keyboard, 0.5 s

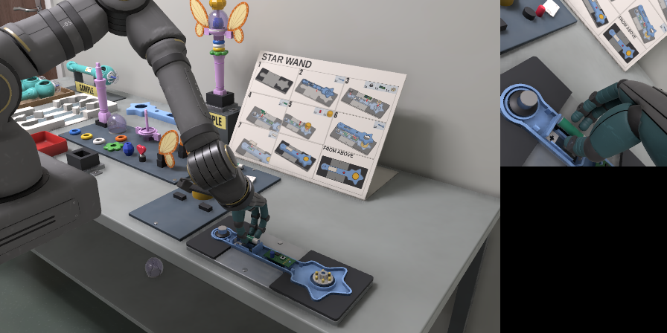R 1 500 756, 0 100 0, 64 0 77, 17, tips 13 25 104, 20 54 106, 6 54 105. Base. Camera 527, 0 43 90, 100 0 0

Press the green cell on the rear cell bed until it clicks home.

> a10 r12 s11 x1
